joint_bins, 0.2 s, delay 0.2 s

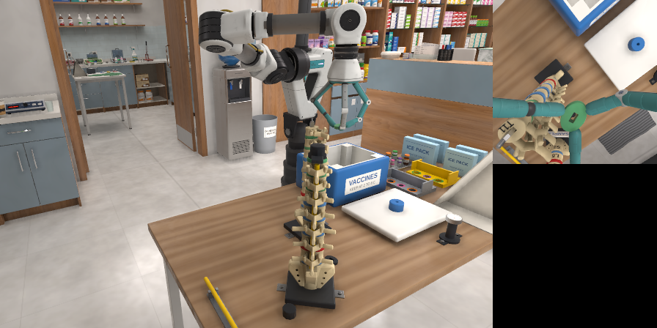R joints 139 62 -121 114 111 -90 31, 524 -342 298, 1 0 -100, 97 26 1, 28, tips 0 -20 167, 18 10 167, -18 11 167. Torso joints 295. Base. Camera 1113 -1048 566, -77 52 -36, 57 82 -3

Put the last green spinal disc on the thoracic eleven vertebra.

136 134 129 124 130 117 142 20 128 128 128 128 128 128 128 128 128 129 128 128 128
